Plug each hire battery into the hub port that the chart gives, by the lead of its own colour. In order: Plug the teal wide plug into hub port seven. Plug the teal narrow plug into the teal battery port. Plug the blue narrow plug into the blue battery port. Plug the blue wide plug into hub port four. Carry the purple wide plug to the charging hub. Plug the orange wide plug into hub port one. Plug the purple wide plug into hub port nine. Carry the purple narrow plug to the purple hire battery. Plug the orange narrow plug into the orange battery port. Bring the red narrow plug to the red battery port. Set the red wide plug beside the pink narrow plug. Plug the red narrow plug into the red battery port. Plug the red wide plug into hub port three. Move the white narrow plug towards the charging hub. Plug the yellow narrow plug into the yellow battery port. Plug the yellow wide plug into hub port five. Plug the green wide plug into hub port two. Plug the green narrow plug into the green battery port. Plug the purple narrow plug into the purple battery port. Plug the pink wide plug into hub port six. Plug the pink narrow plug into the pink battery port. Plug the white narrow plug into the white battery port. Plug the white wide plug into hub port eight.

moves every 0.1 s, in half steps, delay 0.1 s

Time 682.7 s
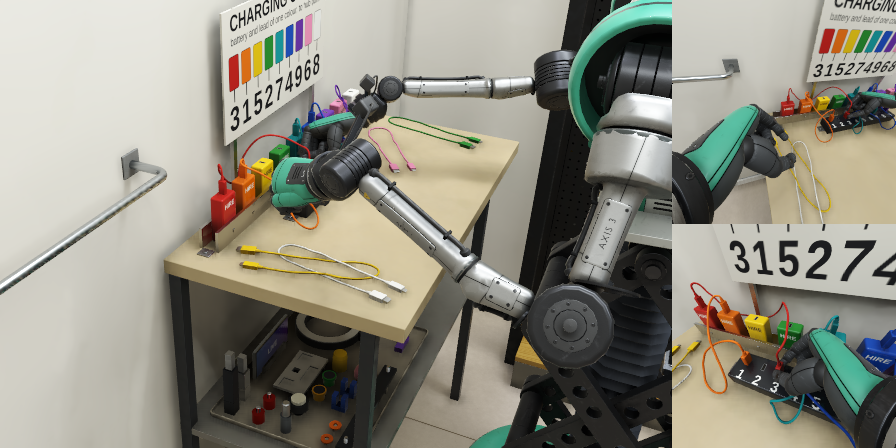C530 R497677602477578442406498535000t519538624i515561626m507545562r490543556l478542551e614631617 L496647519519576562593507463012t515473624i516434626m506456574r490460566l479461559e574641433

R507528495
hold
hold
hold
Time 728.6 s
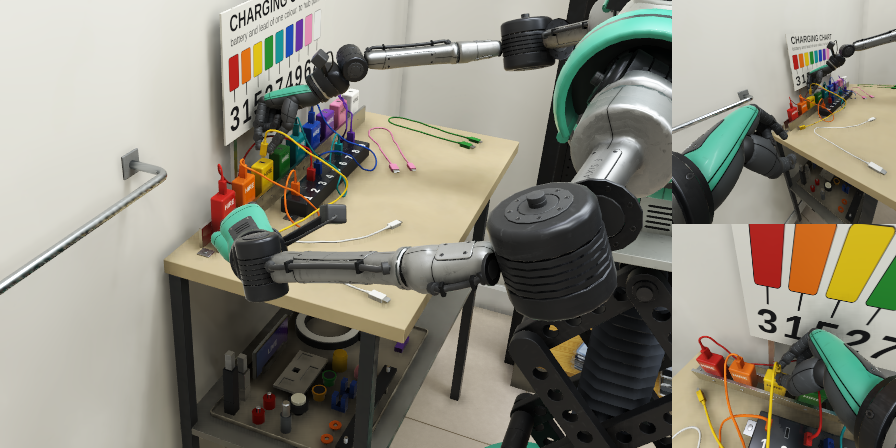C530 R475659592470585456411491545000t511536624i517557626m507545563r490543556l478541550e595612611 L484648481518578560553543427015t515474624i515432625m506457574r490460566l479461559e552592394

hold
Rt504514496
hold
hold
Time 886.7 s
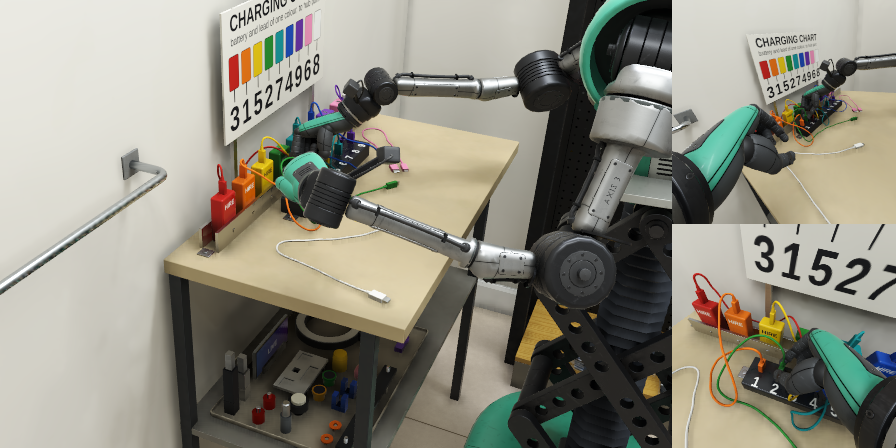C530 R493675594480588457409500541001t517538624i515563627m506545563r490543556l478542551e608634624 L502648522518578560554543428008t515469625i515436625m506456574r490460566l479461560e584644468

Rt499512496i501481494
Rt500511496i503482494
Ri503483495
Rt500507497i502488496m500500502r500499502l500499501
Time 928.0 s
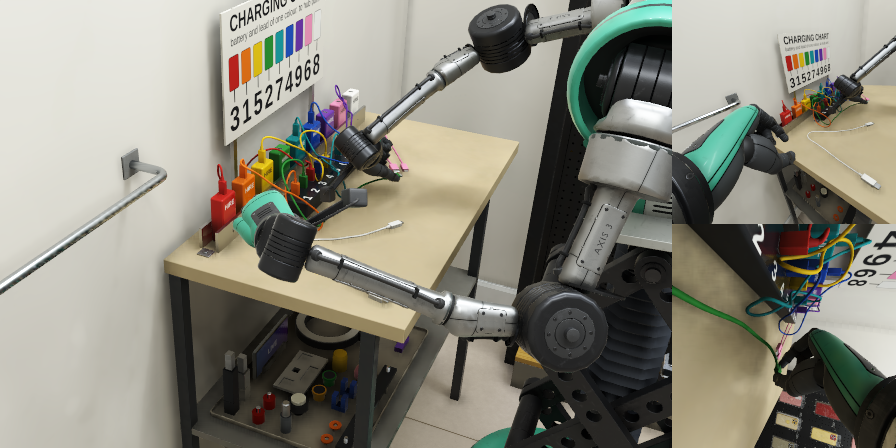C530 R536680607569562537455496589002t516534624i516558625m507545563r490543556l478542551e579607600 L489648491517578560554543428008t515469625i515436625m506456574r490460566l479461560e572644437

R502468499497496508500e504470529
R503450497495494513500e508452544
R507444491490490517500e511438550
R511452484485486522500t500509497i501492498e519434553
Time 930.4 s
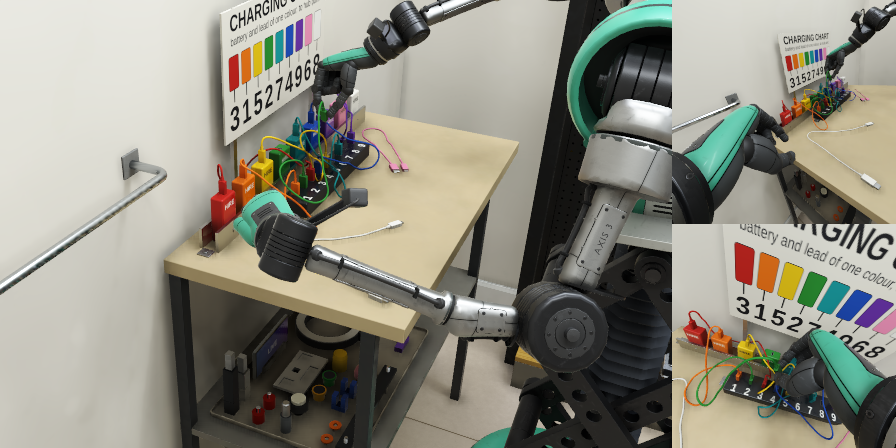C530 R500644603474592471413490548001t515536624i517558625m507545562r490543556l478542551e612584636 L490648491517578560554543428008t515469625i515436625m506456574r490460566l479461560e572644437

R412506528473482518500
R432522523479486516500e458550473
R454542516483492512500
R477556508488494507500
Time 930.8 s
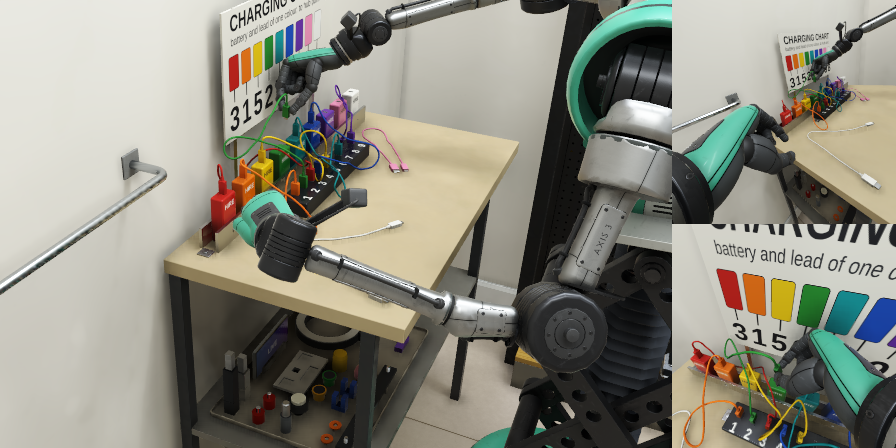C530 R483647607469582452409488539001t515536624i516558625m507545562r490543556l478542551e603589631 L489648491517578560554543428008t515469625i515436625m506456574r490460566l479461560e572644437

R493554503493496505500
R500542500496498502500t501514495i502486495
R501528497t501508497i501492497
R500514500498500501500t501506498i501494498
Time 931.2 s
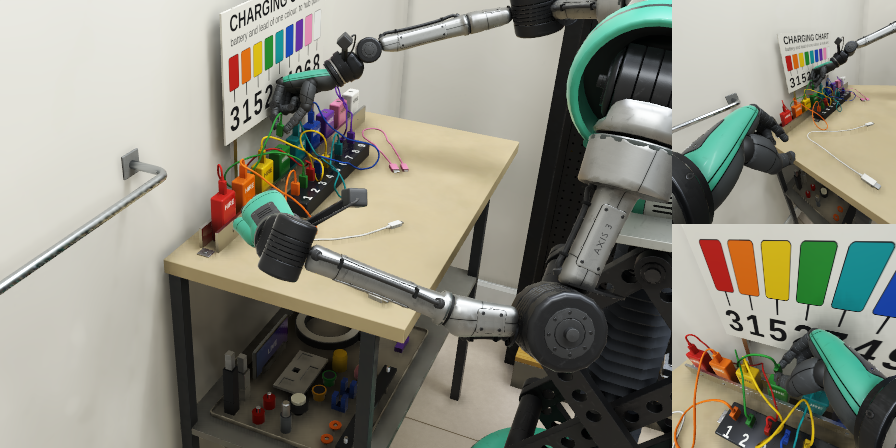C530 R482656608468579447408487537001t515536624i516558625m507545562r490543556l478542551e601600628 L489648491517578560554543428008t515469625i515436625m506456574r490460566l479461560e572644437

hold
hold
Ri501493498
hold
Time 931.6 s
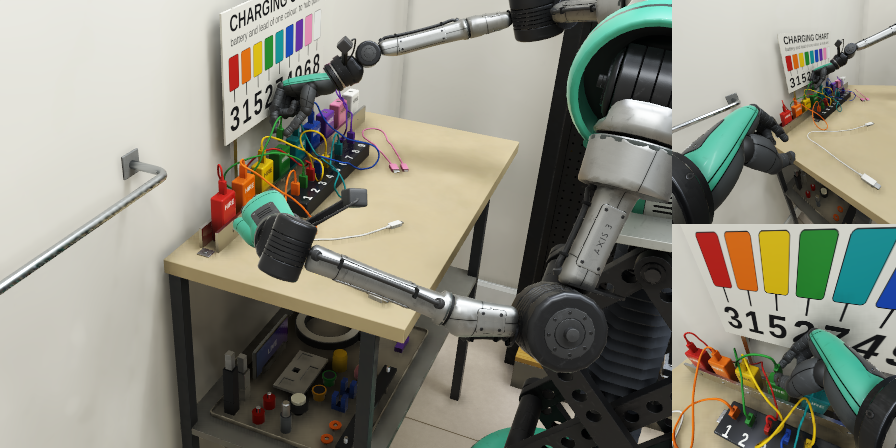C530 R481658608468578447408487537002t515535624i516558625m507545562r490543556l478542551e601602627 L489648491517578560554543428008t515469625i515436625m506456574r490460566l479461560e572644437

hold
hold
R502510499488500503500
R504520500478502505500
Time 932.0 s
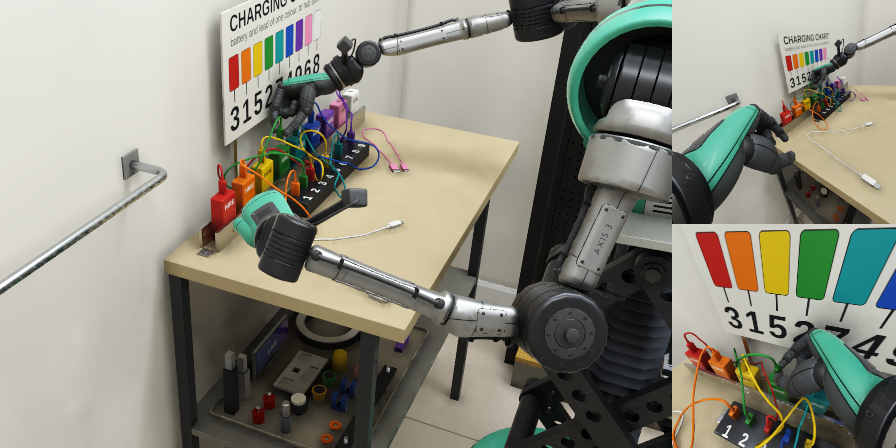C530 R481657608467578446408487537002t515535624i516559625m507545562r490543556l478542551e601602627 L489648491517578560554543428008t515469625i515436625m506456574r490460566l479461560e572644437

R507520501483502505500t500508498i501492498
Rt501508498
Rt501510497i502489497
Rt501513496i502487495
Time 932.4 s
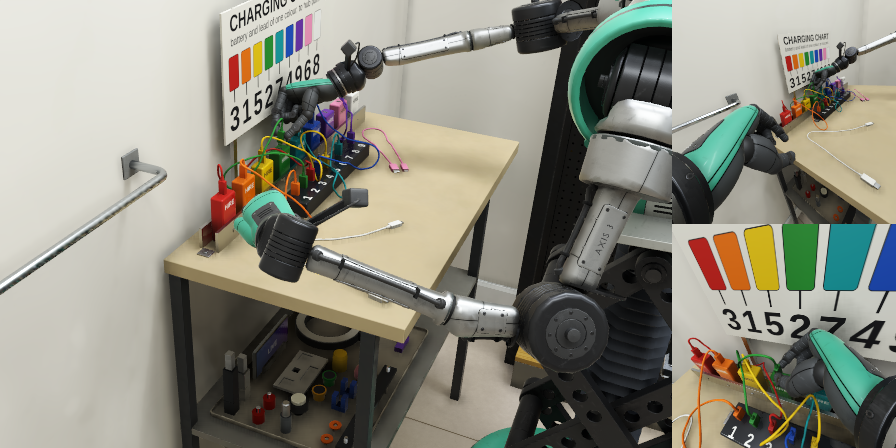C530 R482659608465572440409487539002t515535624i516558625m507545562r490543556l479542550e602608626 L490648491517578560554543428008t515469625i515436625m506456574r490460566l479461560e572644437

Rt502515495i503485494
R502508499t502517495i503484494
Rt502519493i503483493
R502508499497500499500
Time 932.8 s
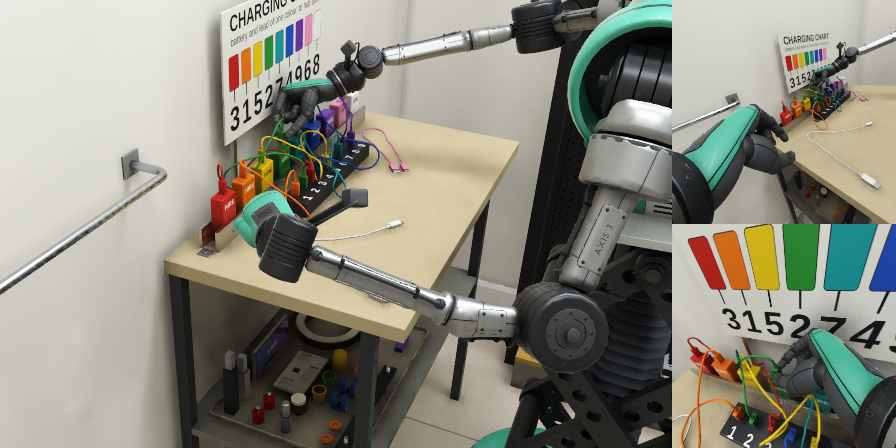C530 R482659608465572440409487539001t515535624i517558625m507545562r490543556l479542550e602608626 L490648491517578560554543428008t515469625i515436625m506456574r490460566l479461560e572644437

Ri502482493
Rt502515494
hold
Ri502489495
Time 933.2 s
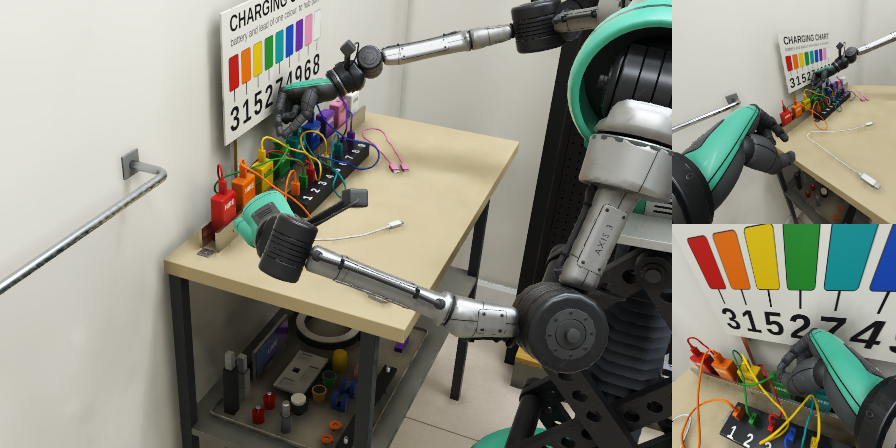C530 R482659608465572440409488539000t515542622i517551623m507545562r490543556l479542550e602607626 L490648491517578560554543428008t515469625i515436625m506456574r490460566l479461560e572644437

Ri502488495
hold
hold
Rt502512496
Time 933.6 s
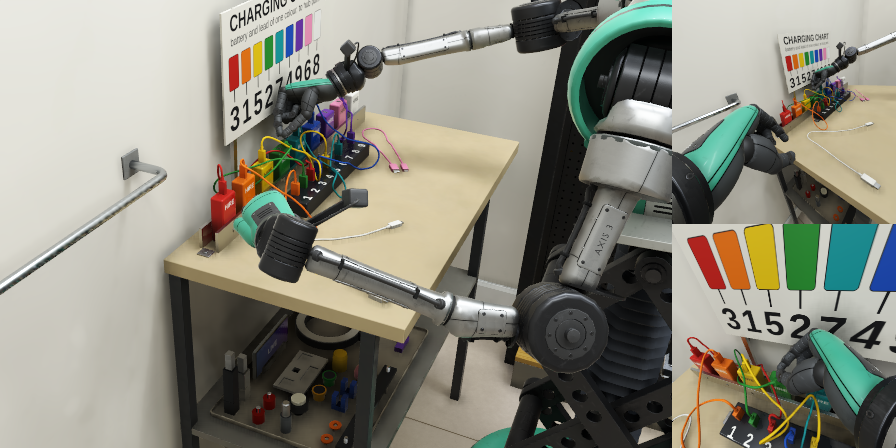C530 R482659608465572440409488539000t515542622i517551624m507545562r490543556l479542550e602607626 L490648491517578560554543428008t515469625i515436625m506456574r490460566l479461560e572644437

Rt500497502i499503502m500498512r500497510l500497509
Rt501499502i500501502
Rt501501501i500499501l500498508
Rt501503501i501496500
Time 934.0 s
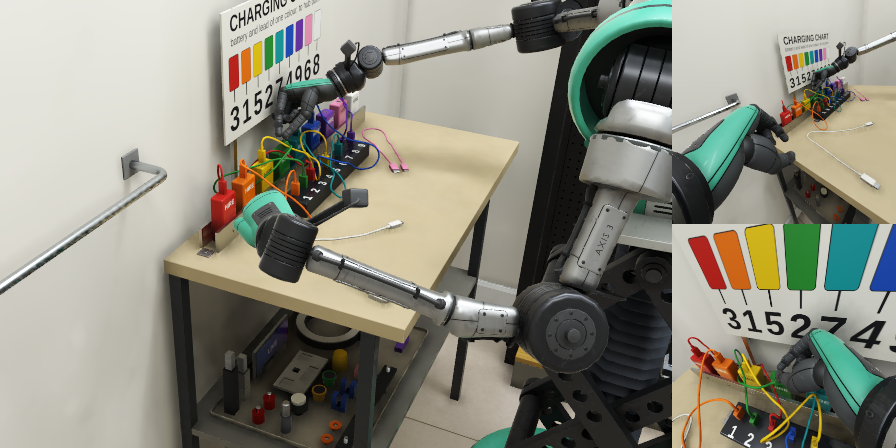C530 R482659608465572440409488539000t515540624i516553626m507543573r490540565l480539557e602607626 L490648491517578560554543428008t515469625i515436625m506456574r490460566l479461560e572644437

Rt500504500i500495499
R500506500t500496500i499505500
R501498502t500490499i498511499
R504488505t500487499i498517500
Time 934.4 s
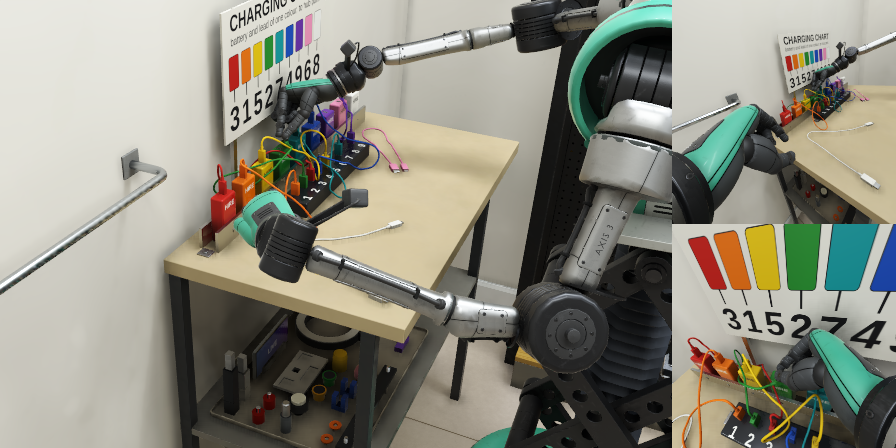C530 R482659608465572440409488539000t515539625i516553626m507543574r490540566l480539558e602607626 L490648491517578560554543428008t515469625i515436625m506456574r490460566l479461560e572644437

R510478513i499512499l498501502
R514472518t500494500
R515470520l499500501
R513476514l501500500
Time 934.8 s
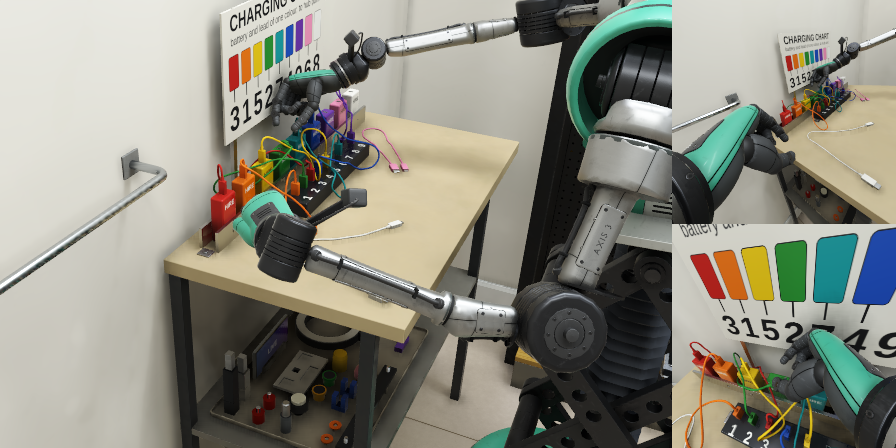C530 R484654611465572440409488539013t515527624i515567626m507543574r490540566l478539560e605605628 L489648491518578560554543428008t515469625i515436625m506456574r490460566l479461560e572644437

R508488508
hold
hold
hold
hold
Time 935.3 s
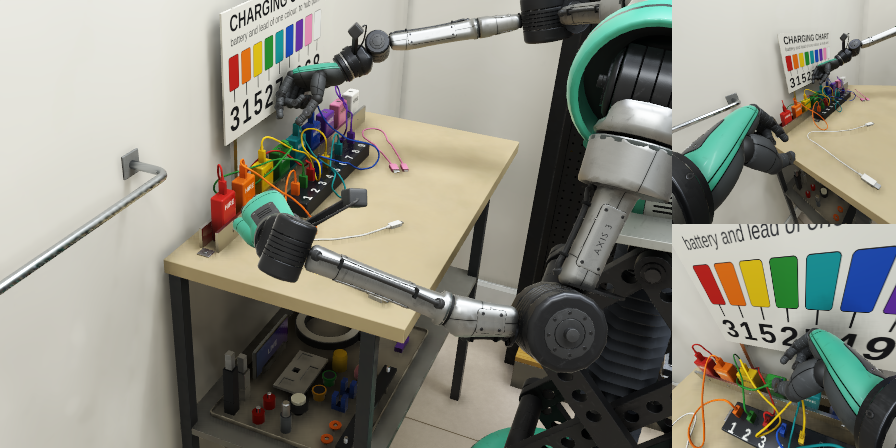C530 R485652612465572440409488539014t515526624i515567626m507543574r490540566l479539560e607604630 L489648491517578560554543428008t515469625i515436625m506456574r490460566l479461560e572644437

R501498497504498500500t500501500i500498500
R503496497509496500500t501506499i501493499m500500499r500500499l500500499e497484503
R504492494515494500500t500502500i500498500m499500500r499500500
R506490493523492499500r499500500
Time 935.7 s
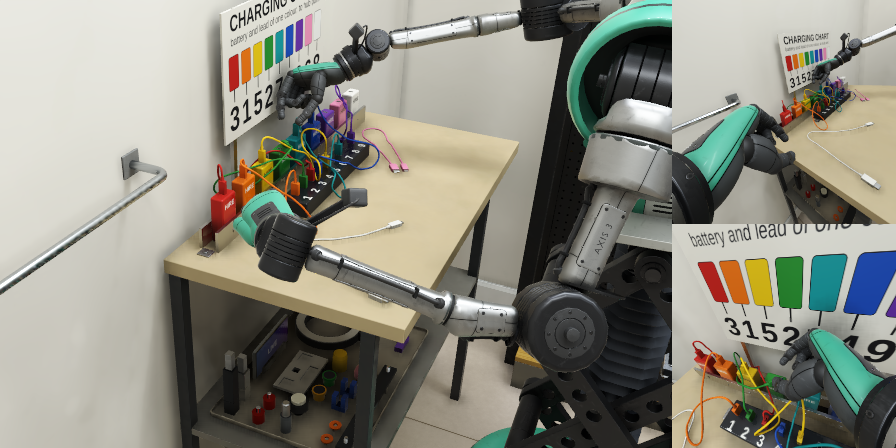C530 R486652612466574442408487537009t515529624i516563625m507543574r490540566l479539560e607603630 L489648491517578560554543428008t515469625i515436625m506456574r490460566l479461560e572644437

R508492488530488500500r500500501
R508488488535486500500
R510488487537486499500
R510488487537486499500
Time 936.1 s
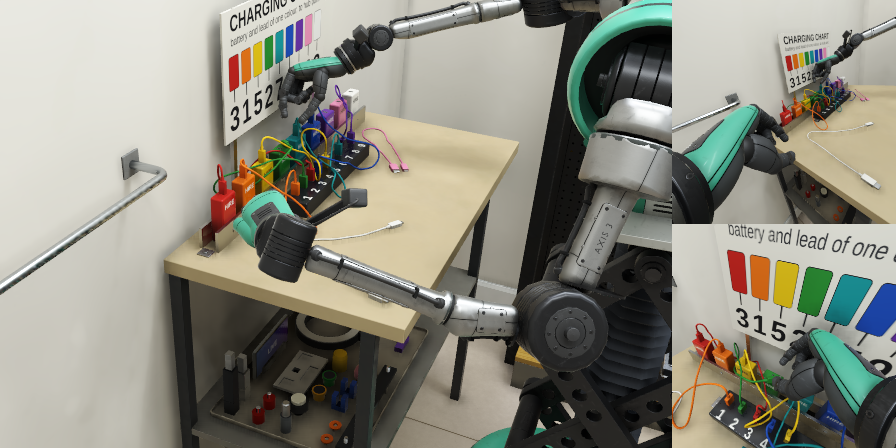C530 R487650610471586457405480525011t515528624i515565626m506543574r490540566l479539559e606596632 L489648491517578560554543428008t515469625i515436625m506456574r490460566l479461560e572644437

R509490485536486497500
R507490486536486497500
R505494487537486499500
R503498488536486502500
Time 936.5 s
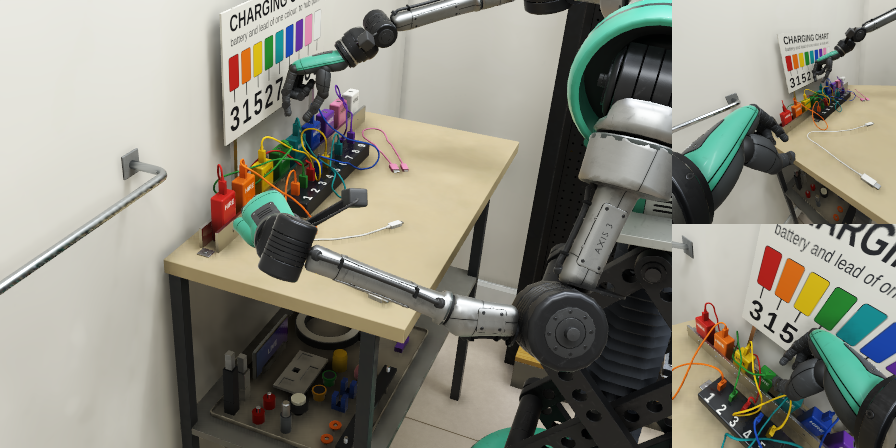C530 R489649608475594479403476509011t515528624i515565626m506543574r490540566l479539559e605589632 L489648491517578560554543428008t515469625i515436625m506456574r490460566l479461560e572644437

R497504488536486502500
R493508490536486502500e478488490
R492512491538486501500
R490512491536486502500
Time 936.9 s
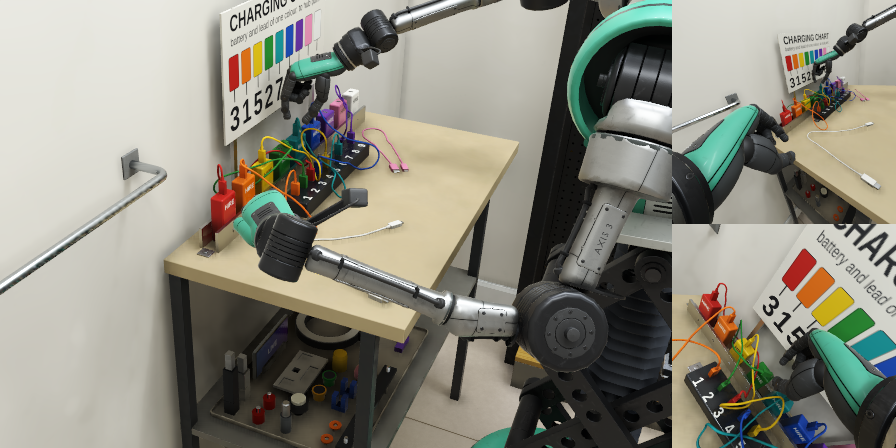C530 R488650606475597502404475492011t515528624i515565626m506543574r490540566l479539559e603587631 L490648491517578560554543428008t515469625i515436625m506456574r490460566l479461560e572644437

R490514491536486502500
R491516493536486502500
R492516491537486504500
R491514493537486504500
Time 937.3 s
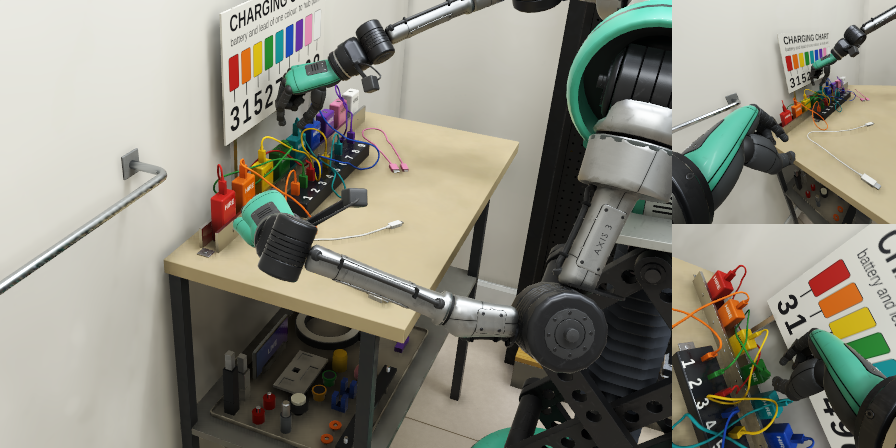C530 R486653606472593524405478476011t515528624i515565626m506543574r490540566l479539559e598587628 L489648491517578560554543428008t515469625i515436625m506456574r490460566l479461560e572644437

R492514492531488502500
R493512494527490501500
R496508495520492502500
R497504497512494502500
